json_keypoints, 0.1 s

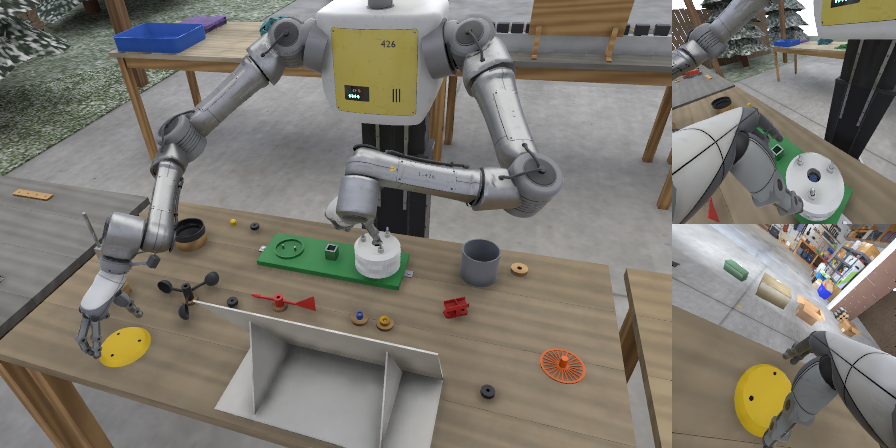R 774 -426 49, 0 0 -100, 97 -26 0, 104, tips 9 -10 133, 26 112 135, 6 113 135, -11 43 71. L 421 40 169, -41 22 -88, 44 90 2, 59, tips 10 1 134, 16 -102 136, 7 -47 80, -11 -43 71. Base. Camera 1284 325 847, -75 -30 -59, -32 94 -7
{"right": {"points": [774.5, -425.6, 168.8, 714.4, -409.9, 49.0, 833.9, -441.9, 48.6], "thumb": [8.7, -10.1, 133.0], "index": [25.8, 112.4, 134.9], "middle": [6.5, 112.8, 135.3], "ring": [-10.8, 43.4, 71.4]}, "left": {"points": [470.3, 13.1, 275.0, 438.0, 75.2, 169.9, 403.0, 4.4, 168.4], "thumb": [10.2, 0.7, 133.8], "index": [16.5, -102.3, 135.6], "middle": [6.8, -46.7, 79.6], "ring": [-10.8, -43.4, 71.4]}, "base": [0.0, 0.0, 0.000]}

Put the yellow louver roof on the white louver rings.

{"right": {"points": [774.6, -426.5, 156.6, 715.1, -410.0, 36.5, 834.6, -442.0, 36.7], "thumb": [8.8, -9.9, 133.1], "middle": [6.5, 112.7, 135.4], "ring": [-11.0, 43.2, 70.9]}, "left": {"points": [470.5, 13.1, 274.9, 438.3, 75.3, 169.8, 403.2, 4.4, 168.3], "thumb": [9.9, 1.3, 133.8], "index": [16.5, -102.5, 135.6], "middle": [6.8, -46.7, 79.8], "ring": [-10.8, -43.4, 71.5]}}
